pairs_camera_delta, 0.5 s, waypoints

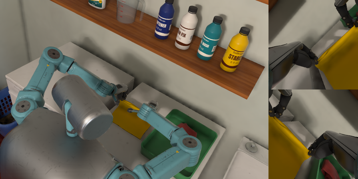R 87 132 1433, -2 56 83, 47 -73 50, 0, tips 15 37 124, 22 49 125, 3 49 126. L -66 49 1493, 3 58 81, -64 64 -44, 0, tips 16 -42 124, 22 -54 127, 6 -44 123. Base. Camera 1982, 14 -73 -67

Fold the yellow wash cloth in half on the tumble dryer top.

R: position x=-38 y=+52 z=-26 rotation rx=+9.9 ry=+4.6 rz=-3.0 thumb thumb_x=+5 thumb_y=+37 thumb_z=-19 index index_x=-4 index_y=-26 index_z=-14 middle middle_x=+2 middle_y=-14 middle_z=-8 | L: position x=-38 y=+52 z=-26 rotation rx=+8.5 ry=+5.9 rz=-4.4 thumb thumb_x=+4 thumb_y=-35 thumb_z=-19 index index_x=-4 index_y=+28 index_z=-14 middle middle_x=-1 middle_y=+7 middle_z=-4
